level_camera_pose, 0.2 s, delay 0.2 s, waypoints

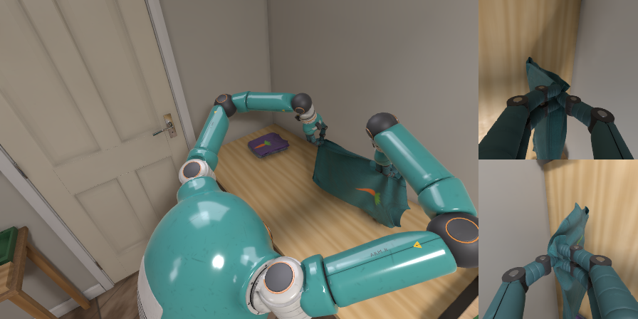R 427 553 629, 44 85 28, -74 53 -42, 0, tips 0 -7 145, 12 5 145, -12 6 146. L 272 598 903, 41 87 27, 74 -49 47, 0, tips 0 7 145, 12 -4 146, -12 -4 146. Base. Camera 1654, -7 59 80, 99 12 0
R607638407544585528426553458000t500500500i500500500m500500500 L568650476541587527574451547000t500500500i500500500m500500500 B500500500

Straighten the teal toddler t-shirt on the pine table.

R614626412548582530429557458001t500527482i500479489m500478488 L573637478542587528573450546000t500472482i500522488m500523487
